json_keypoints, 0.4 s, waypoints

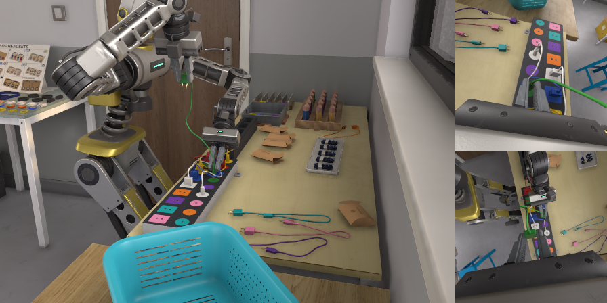R 310 -280 1103, 0 34 -94, 100 0 0, 22. L 371 -217 828, -1 -74 -68, -100 0 0, 11. Base. Camera 727 -1388 1320, -24 91 -34, 97 26 0
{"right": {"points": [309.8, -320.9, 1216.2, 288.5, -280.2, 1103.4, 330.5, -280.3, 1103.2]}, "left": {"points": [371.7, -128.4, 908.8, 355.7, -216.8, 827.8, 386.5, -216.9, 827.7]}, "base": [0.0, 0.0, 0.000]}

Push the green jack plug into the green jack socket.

{"right": {"points": [309.8, -320.9, 1216.2, 299.5, -280.2, 1103.4, 319.5, -280.3, 1103.3]}, "left": {"points": [370.4, -128.6, 903.7, 359.7, -217.1, 822.7, 380.0, -217.1, 822.7]}, "base": [0.1, 0.0, 0.000]}
